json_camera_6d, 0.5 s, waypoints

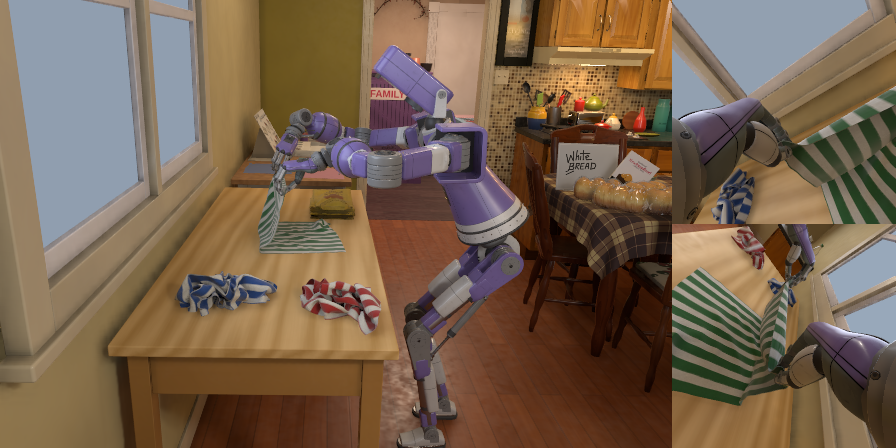R -207 -198 2076, -37 89 28, -15 24 -96, 0, tips 15 39 125, 21 53 126, 3 48 126, -13 47 121. L -169 -107 1787, -43 86 26, 90 38 24, 0, tips 15 -44 123, 21 -56 125, 4 -54 124, -12 -51 122. Base. Camera 1450, 2 -95 -30
{"right": {"position": [-0.207, -0.198, 2.076], "rotation": [0.918, 0.393, -0.044, -0.148, 0.236, -0.960], "gripper": 0.000, "thumb": [0.015, 0.039, 0.125], "index": [0.021, 0.053, 0.126], "middle": [0.003, 0.048, 0.126], "ring": [-0.013, 0.047, 0.121]}, "left": {"position": [-0.169, -0.107, 1.787], "rotation": [-0.108, -0.337, 0.935, 0.896, 0.375, 0.239], "gripper": 0.000, "thumb": [0.015, -0.044, 0.123], "index": [0.021, -0.056, 0.125], "middle": [0.004, -0.054, 0.124], "ring": [-0.012, -0.051, 0.122]}, "base": [0.000, 0.000, 0.000]}

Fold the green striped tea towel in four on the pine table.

{"right": {"position": [-0.210, -0.196, 2.076], "rotation": [0.920, 0.390, -0.045, -0.148, 0.238, -0.960], "gripper": 0.000, "thumb": [0.017, 0.061, 0.117], "index": [0.020, 0.039, 0.120], "middle": [0.005, 0.041, 0.122], "ring": [-0.013, 0.047, 0.121]}, "left": {"position": [-0.172, -0.105, 1.787], "rotation": [-0.109, -0.337, 0.935, 0.897, 0.372, 0.239], "gripper": 0.000, "thumb": [0.017, -0.054, 0.118], "index": [0.020, -0.046, 0.121], "middle": [0.005, -0.051, 0.123], "ring": [-0.012, -0.052, 0.122]}, "base": [-0.012, -0.002, 0.000]}
